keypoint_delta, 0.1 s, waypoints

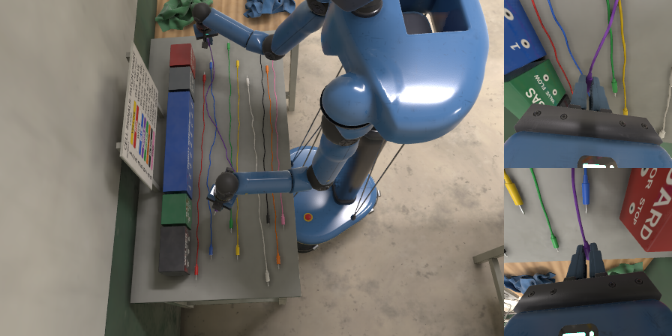R -281 1411 1194, -5 98 20, -98 -1 -21, 12. L -213 1417 435, -26 97 -3, 89 22 -40, 11. Base. Camera 2343, -6 92 38, 100 6 0

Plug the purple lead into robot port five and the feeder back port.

R537496472479500497504500494 L491490551495499507519506504 B500500500
